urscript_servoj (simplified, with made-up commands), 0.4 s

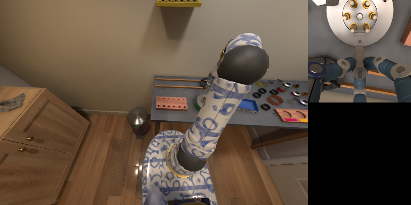R joints 24 24 -10 89 4 67 -101, 473 -252 169, 1 -1 -100, 40 92 0, 12, tips 0 -14 145, 12 7 146, -13 8 146. Torso joints 536. Base. Camera 11 147 671, 56 -3 -83, -5 -100 0
servoj([0.4165, 0.4216, -0.1758, 1.5495, 0.0761, 1.1700, -1.7692])
rq_move(233)
set_thumb([0.000, -0.014, 0.145])
set_index([0.012, 0.007, 0.146])
set_middle([-0.013, 0.008, 0.146])
set_torso([0.536])
set_base([0.000, 0.000, 0.0000])

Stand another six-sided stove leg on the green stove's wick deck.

servoj([0.4193, 0.4275, -0.1746, 1.5576, 0.0789, 1.1613, -1.7715])
rq_move(224)
set_thumb([0.000, 0.009, 0.131])
set_index([-0.018, -0.012, 0.122])
set_middle([0.017, -0.008, 0.123])
